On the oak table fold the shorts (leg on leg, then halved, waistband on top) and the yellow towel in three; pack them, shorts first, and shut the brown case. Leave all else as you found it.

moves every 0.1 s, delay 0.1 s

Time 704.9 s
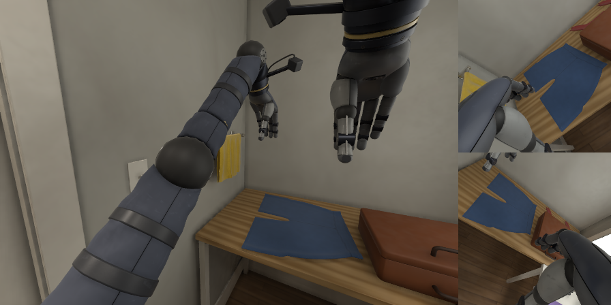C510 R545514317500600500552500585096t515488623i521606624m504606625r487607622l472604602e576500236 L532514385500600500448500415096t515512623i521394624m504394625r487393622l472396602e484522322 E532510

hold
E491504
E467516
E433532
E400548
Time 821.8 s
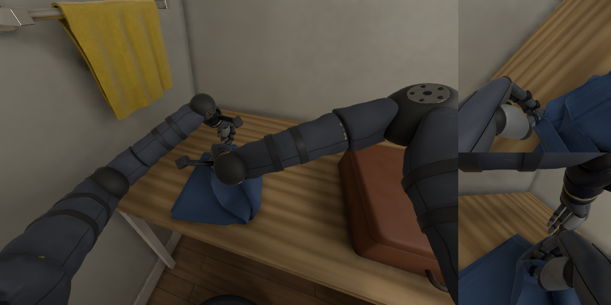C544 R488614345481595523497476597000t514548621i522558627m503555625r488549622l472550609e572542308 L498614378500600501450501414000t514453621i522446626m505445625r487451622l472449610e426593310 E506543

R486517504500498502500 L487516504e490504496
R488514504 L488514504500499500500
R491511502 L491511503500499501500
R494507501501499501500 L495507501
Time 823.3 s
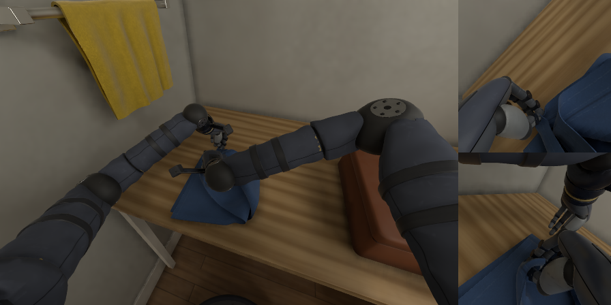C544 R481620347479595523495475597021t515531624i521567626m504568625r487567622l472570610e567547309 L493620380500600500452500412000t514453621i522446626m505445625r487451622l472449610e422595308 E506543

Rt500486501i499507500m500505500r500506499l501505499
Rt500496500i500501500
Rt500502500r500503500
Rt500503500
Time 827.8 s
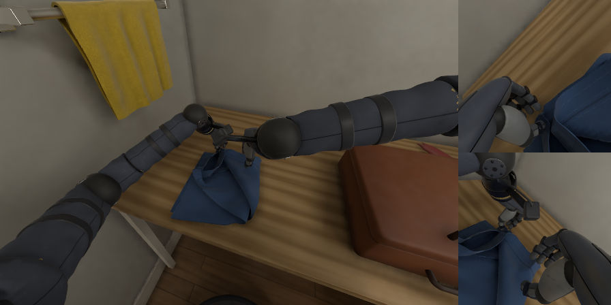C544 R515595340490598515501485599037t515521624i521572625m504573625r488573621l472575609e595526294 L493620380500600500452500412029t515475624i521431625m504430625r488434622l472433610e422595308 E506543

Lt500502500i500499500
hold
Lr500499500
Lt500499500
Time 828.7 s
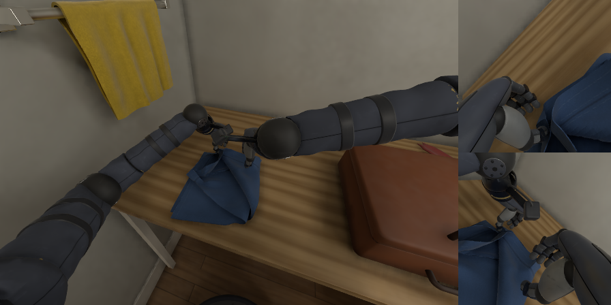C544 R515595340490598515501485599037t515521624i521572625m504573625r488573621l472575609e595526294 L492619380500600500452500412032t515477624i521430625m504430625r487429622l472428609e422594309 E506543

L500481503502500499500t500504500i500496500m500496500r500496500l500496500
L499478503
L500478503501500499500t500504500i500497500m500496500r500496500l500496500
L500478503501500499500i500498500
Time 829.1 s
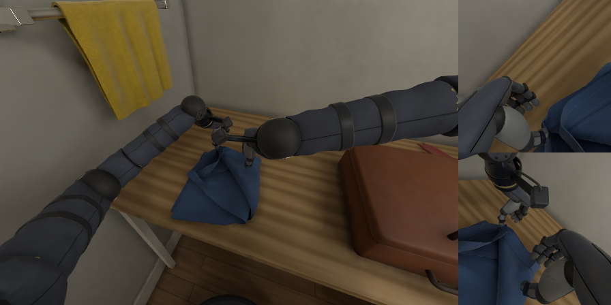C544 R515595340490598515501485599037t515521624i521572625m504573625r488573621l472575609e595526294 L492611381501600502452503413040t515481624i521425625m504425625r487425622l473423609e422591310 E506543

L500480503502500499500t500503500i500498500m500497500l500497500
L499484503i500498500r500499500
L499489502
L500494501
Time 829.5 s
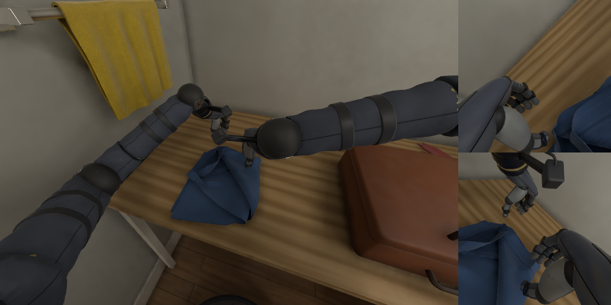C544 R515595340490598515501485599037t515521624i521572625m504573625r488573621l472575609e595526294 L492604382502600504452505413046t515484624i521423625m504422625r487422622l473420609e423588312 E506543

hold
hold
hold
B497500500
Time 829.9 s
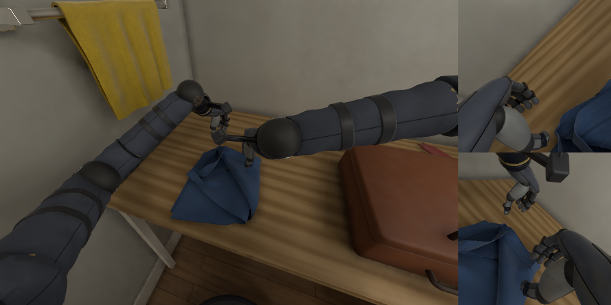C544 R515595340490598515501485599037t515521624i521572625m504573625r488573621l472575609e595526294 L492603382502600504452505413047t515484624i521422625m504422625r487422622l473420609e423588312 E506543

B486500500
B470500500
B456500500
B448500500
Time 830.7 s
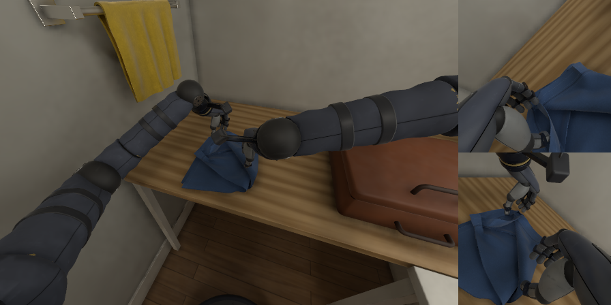C543 R515595340490598516501484599037t515521624i521572625m504573625r488573621l472575609e595527295 L492602383502600505452505413047t515484624i521422625m504422625r487422622l473420609e423588313 E506543

hold
hold
hold
hold
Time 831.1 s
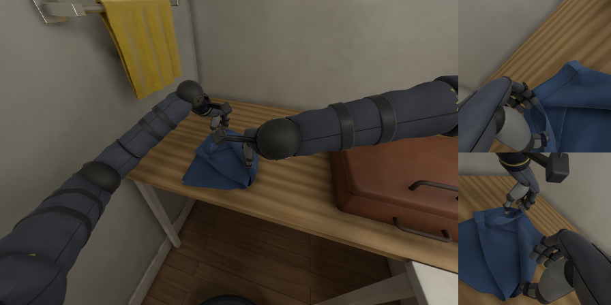C544 R515595340490598515501485599037t515521624i521572625m504573625r488573621l472575609e595526294 L492603382502600504452505413047t515484624i521422625m504422625r487422622l473420609e423588311 E506543

hold
hold
hold
R503500501501499500500 L499497501
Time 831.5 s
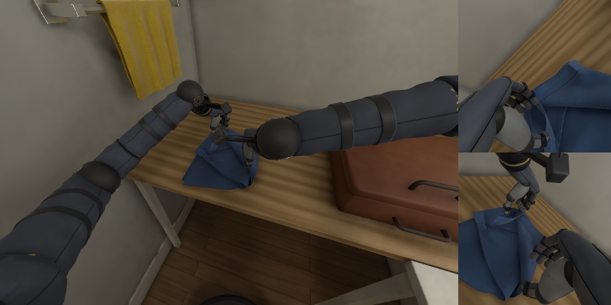C544 R515595340490598515501485599037t515521624i521572625m504573625r488573621l472575609e595526294 L492603382502600504452505413047t515484624i521422625m504422625r487422622l473420609e423588312 E506543

R506500501501497500500 L497493501501499499500
R512500503502495500500 L495487503503499499500
R518500505504493499500 L493482504504498498500
R523500507505491499500 L491477506505498498500
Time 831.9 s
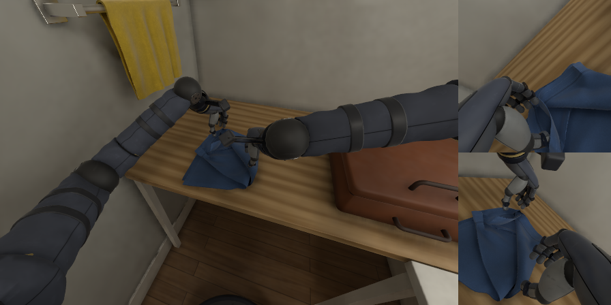C544 R519595342490598518494481598037t515521624i521572625m504573625r488573621l472575609e602528291 L490598384504600508453509412047t515484624i521422625m504422625r487422622l473420609e422586312 E506543

R524500508505490499500 L489475506505498497500
R523500510505490499500 L489473507506498497500
R520500512506489499500 L490473507506497497500
R516501514506489500500 L490473507506497497500
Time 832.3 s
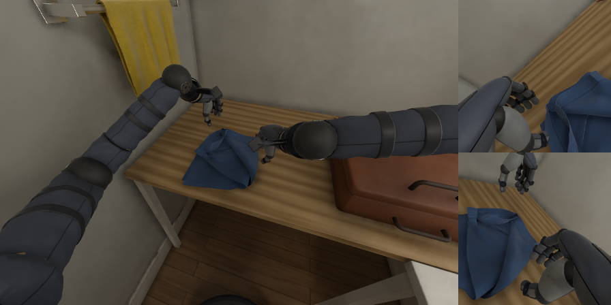C544 R529595346488596524478474594037t515521624i521572625m504573625r488573621l472575609e613532284 L486587387508598516457518412047t515484624i521422625m504422625r487422622l473420609e419583312 E506543

R513501516505490500500 L491473506505497497500
R511501518505490501500 L491472506505498497500
R509502520505489501500 L491473506506498498500
R509503521504488501500e503502497 L492474507506497498500
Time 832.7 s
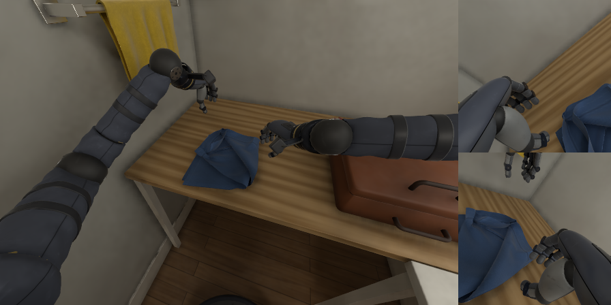C544 R533596354483594529464467587037t515521624i521572625m504573625r488573621l472575609e618536281 L482575390511596525461527412047t515484624i521422625m504422625r487422622l473420609e417580313 E506543

R509504522504489502500 L493472507506497497500
R509504523504489502500 L493472506506497498500
R509506522504489502500 L493473506506497498500
R508505522504489502500 L494472506506497498500
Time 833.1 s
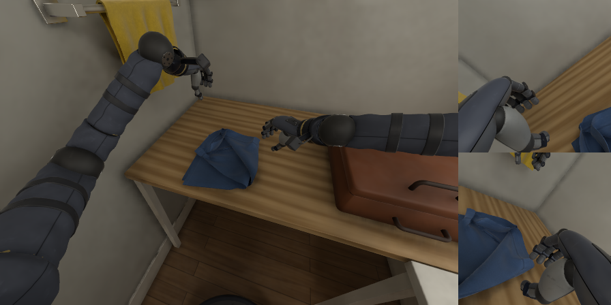C544 R537598364476592530451462578037t515521624i521572625m504573625r488573621l472575609e618536281 L479563393513593534466536413047t515484624i521422625m504422625r487422622l473420609e417575313 E506543

R508507522504489502500 L494472506505497498500
R507506522505489502500 L494472506506497498500
R506507521505489502500 L494473506506497498500
R505508519504489501500 L495472506506497498500
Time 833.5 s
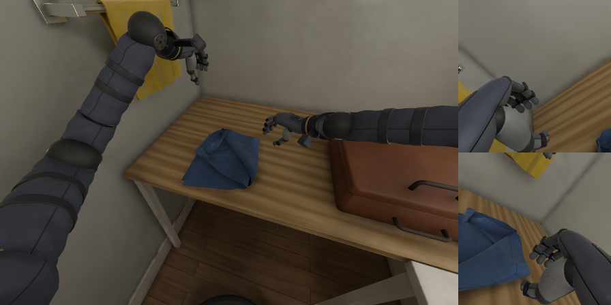C544 R539601373468589532440455566037t515521624i521572625m504573625r488573621l472575609e611533286 L477551396514590542471544415047t515484624i521422625m504422625r487422622l473420609e418571314 E506543

R504509518504490501500 L495472507506497498500e501487502
R498512518503493501500 L496472506506497498500e501486502
R491515519 L496472506506497498500e502486502
R485515519 L497474505505497498500
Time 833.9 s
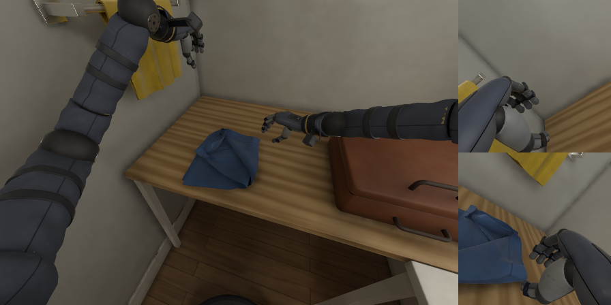C544 R538606381464588532434452558037t515521624i521572625m504573625r488573621l472575609e604536293 L475539399514586550476552418047t515484624i521422625m504422625r487422622l473420609e418565315 E506543

R482514517 L497478505505497498500
R485511512 L498485503
R491507508 L499490502502499500500
R497503504 L500495500
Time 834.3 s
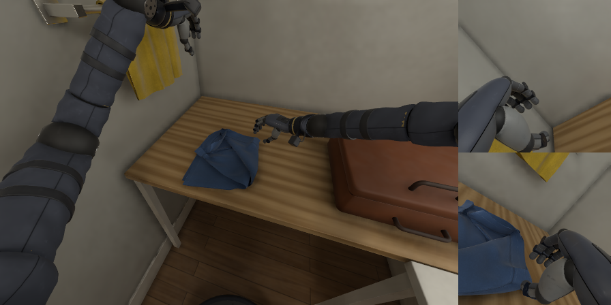C544 R533611386464588531434452558037t515521624i521572625m504573625r488573621l472575609e598541298 L474532401514583554479556420047t515484624i521422625m504422625r487422622l473420609e420562316 E506543

hold
hold
hold
R499501500t500499500i500501500m500501500r500501500l500501500
R497502501t500497500i500503500m500503500r500503500l500503500
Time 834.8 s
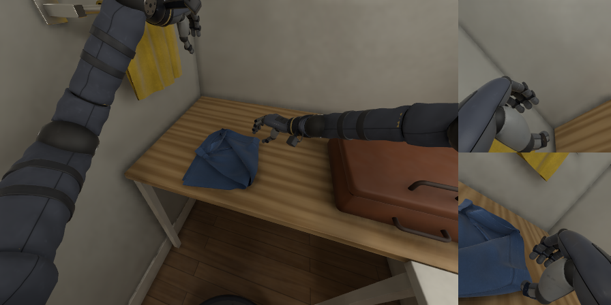C544 R532611387464588532434452558037t515521624i521573625m504573625r488573621l472575609e598541299 L474532401514583555479556420047t515484624i521422625m504422625r487422622l473420609e420562316 E506543

R495503503 L500500500
R494504505t500496500i500504500m500503500r500504500l500504500
R494505505t500496500i500503500m500503500r500504500l500503500
R494506504i500503500m500503500l500503500
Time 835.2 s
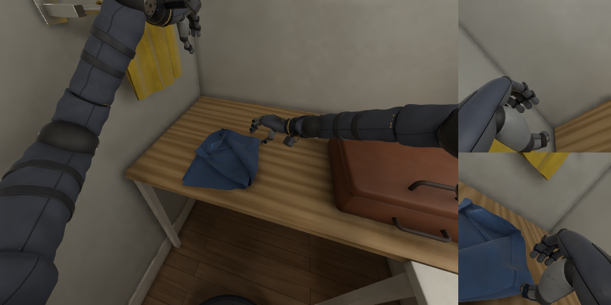C544 R530613389464588532434452558046t515516624i521577625m504577625r488578621l472580609e595543300 L474532401514583555479556420047t515484624i521422625m504422625r487422622l473420609e420562316 E506543

R496507502t500497500i500503500m500503500r500503500l500503500
R498508501
R499508501
R499509501m500501500
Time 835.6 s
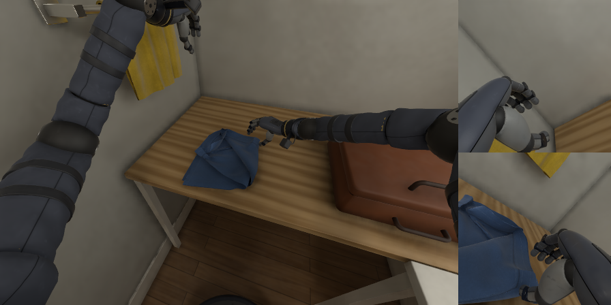C544 R529616390464588532434452558051t515514624i521580625m504580625r488581621l472583609e594546301 L474532401514583555479556420047t515484624i521422625m504422625r487422622l473420609e420562316 E506543

R500509500
R500508500
R501506500
R500505499
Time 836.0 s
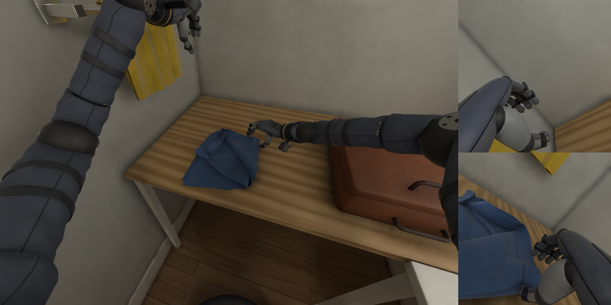C544 R528620390464588532434452558052t515514624i521580625m504580625r488581621l472583609e594549302 L474532401514583555479556420047t515484624i521422625m504422625r487422622l473420609e420562316 E506543

hold
R500500500
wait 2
Rt500504500i500496500m500496500r500496500l500495500
Rt500505500i500495500m500495500r500495500l500494500
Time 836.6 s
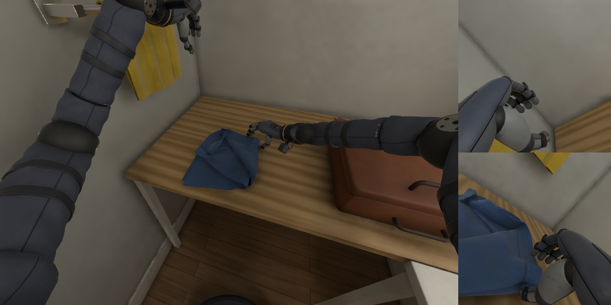C544 R529620390464588532434452558050t515514624i521579625m504580625r488580622l472581609e594549302 L474532401514583555479556420047t515484624i521422625m504422625r487422622l473420609e420562316 E506543

Rt500505500i500495500m500495500r500495500l500494500
Rt500504500i500495500m500495500r500495500l500494500
Rt500504500i500495500m500495500r500495500l500494500
Rt500504500i500495500m500495500r500495500l500495500
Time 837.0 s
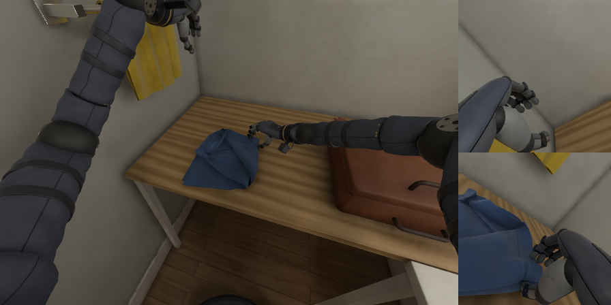C544 R529620390464588532434452558038t515520625i521572625m504573625r488573622l472573609e594549302 L474532401514583555479556420047t515484624i521422625m504422625r487422622l473420609e420562316 E506543

Rt500504500i500495500m500495500r500495500l500495500
Rt500505500i500495500m500495500r500495500l500495500
Rt500505500i500495500m500495500r500495500l500495500
Rt500505500i500494500m500495500r500495500l501495500
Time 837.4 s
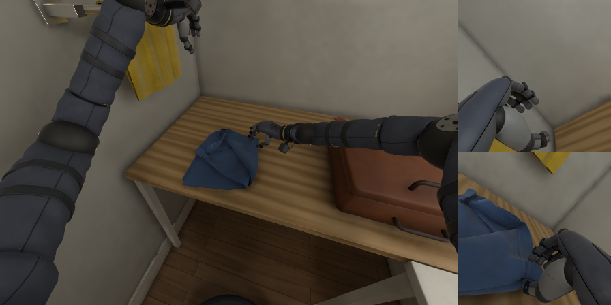C544 R529620390464588532434452558027t515525625i521566626m504566625r488566622l472567609e594549302 L474532401514583555479556420047t515484624i521422625m504422625r487422622l473420609e420562316 E506543

Rt500505500i500494500m500495500r500495500l501495500
Rt500506500i500494500m500495500r500495500l500495500
Rt500506500i500494500m500495500r500495500l500495500
Rt499506500i500494500m500494500r500495500l500495500
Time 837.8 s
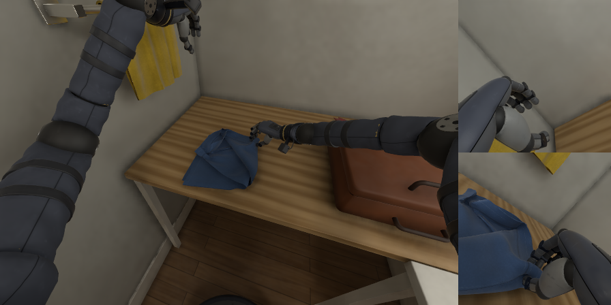C544 R529620390464588532434452558014t516530625i521559626m504560626r488560622l472560609e594549302 L474532401514583555479556420047t515484624i521422625m504422625r487422622l473420609e420562316 E506543

Rt499506500i500494500m500494500r500495500l500495500
Rt500507499i500493499m500494499r500495500l500495500
Rt500507499i500493499m500494499r500495500l500495500
Rt500507500i500494499m500494500r500495500l500495500
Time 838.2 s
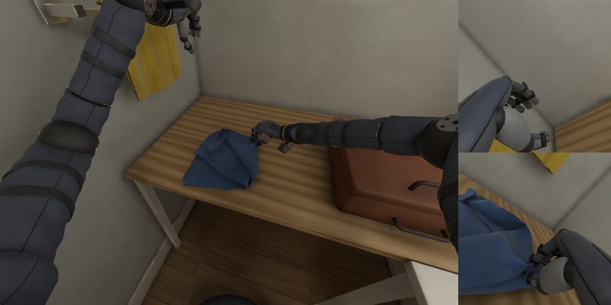C544 R529620390464588532434452558002t515536625i521552626m504554625r488554622l472554609e594549302 L474532401514583555479556420047t515484624i521422625m504422625r487422622l473420609e420562316 E506543

Ri500494498m500495500r500495500l500495500
Rt500503499m500494499r500495500
Rt502522492i498488496m501494497
Rt505538482i497480491m501490494
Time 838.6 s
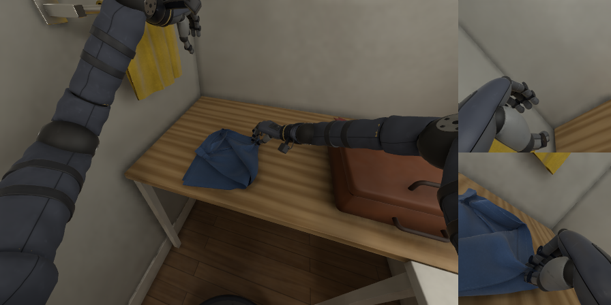C544 R529620390464588532434452558000t515536626i521550625m503550626r488548622l472549609e594549302 L474532401514583555479556420047t515484624i521422625m504422625r487422622l473420609e420562316 E506543

Rt507548472i497474486m502487492
hold
Rm503488493
hold
Rt508545473
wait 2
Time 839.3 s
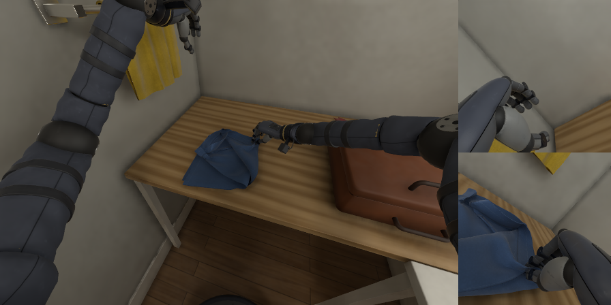C544 R529620390464588532434452558000t514540625i521551626m502550625r488547622l472549609e594549302 L474532401514583555479556420047t515484624i521422625m504422625r487422622l473420609e420562316 E506543

R500499500500501500500i496473485
R499497499
R497494499500503500500
R495491499500504500500
R494489498500506500500
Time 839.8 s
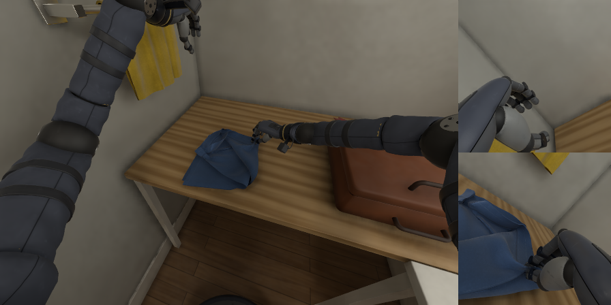C544 R528618389465588533436452560000t514540625i522551626m502550625r488547622l472549609e596549301 L474532401514583555479556420047t515484624i521422625m504422625r487422622l473420609e420562316 E506543

R493488497500506500500
R491489497500506501500
R490488497500506501500
R490490497500506500500
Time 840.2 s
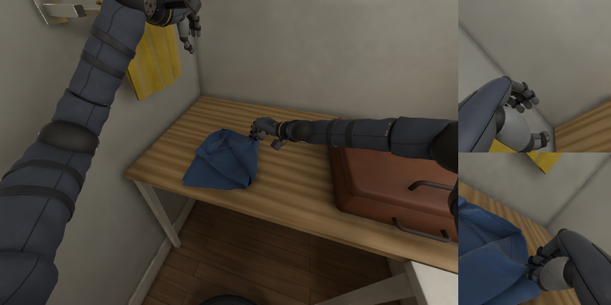C544 R524614389468588536442452566000t514540625i522551626m502550625r488547622l472549609e600552299 L474532401514583555479556420047t515484624i521422625m504422625r487422622l473420609e420562316 E506543

R490489497500506500500
R490490497499505500500
R489489497499504499500
R486490496499503498500
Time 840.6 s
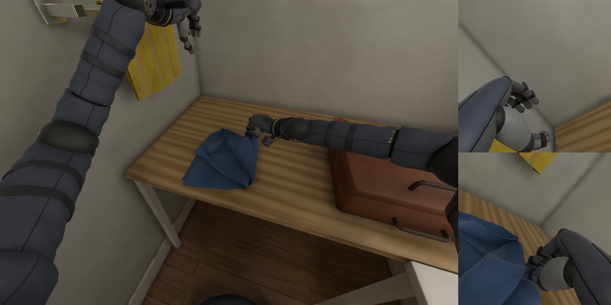C544 R521609387471588537447453571000t514540625i522551626m502550625r488547622l472549609e602557298 L474532401514583555479556420047t515484624i521422625m504422625r487422622l473420609e420562316 E506543

R484490495498503499500
R484489496498503499500
R483490496498502498500
R482491495498502498500
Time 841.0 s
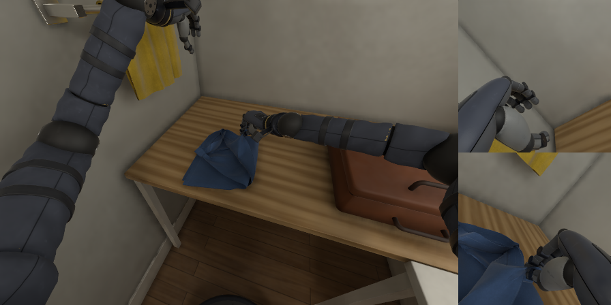C544 R514605385474590536449456574000t514540625i522551626m502550625r488547622l472549609e599555300 L474532401514583555479556420047t515484624i521422625m504422625r487422622l473420609e420562316 E506543

R482492495498503499500
R482493496498503499500
R482494496498502499500
R482496496498501498500
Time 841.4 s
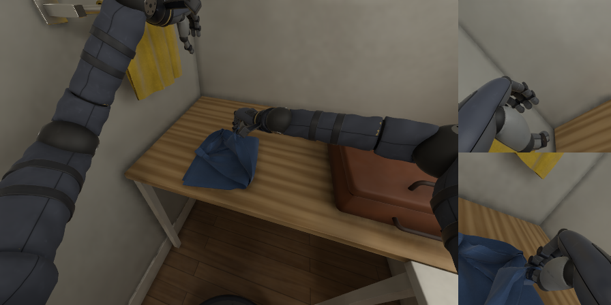C544 R506602383478591534451459577000t514540625i522550626m502550625r488547622l472549609e593554303 L474532401514583555479556420047t515484624i521422625m504422625r487422622l473420609e420562316 E506543

R482498496497501498500
R483501496496500497500
R483502496496498497500
R482503497496497497500
